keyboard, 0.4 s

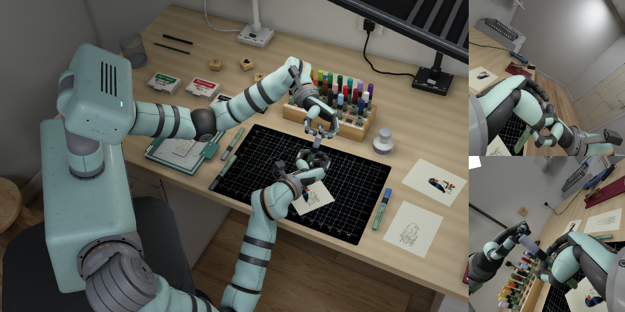R 101 993 861, 11 0 99, 96 26 -11, 3, tips 14 27 90, 15 49 91, 5 38 53. L 109 931 844, -30 17 -94, -95 -16 27, 3, tips 15 -28 90, 15 -50 91, 6 -37 62. Camera 1195, -7 75 65, 100 10 0

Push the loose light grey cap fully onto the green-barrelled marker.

R> x3 L> a1 k1 e2 x3 thumb 0 -3 -2 index 1 5 -2 middle 0 0 -1
